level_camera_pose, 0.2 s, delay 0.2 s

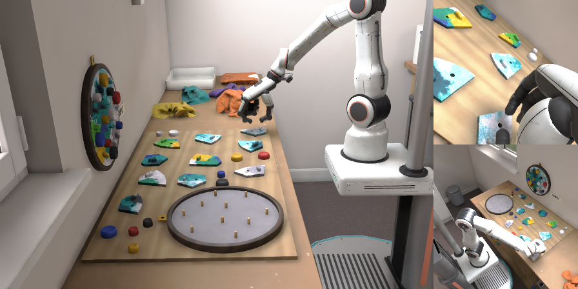R 139 620 1769, 0 100 -1, -100 0 -7, 14, tips 24 42 155, 25 92 157, 9 62 105, -14 57 94, -30 55 85. Base. Camera 679, -2 37 93, 100 4 0
R535655692500600499400500493014t500500500i500500500m500500500r500500500l500500500 B500500500

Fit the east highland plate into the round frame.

R536655693500600499400500492011t500502500i500498499r500500499
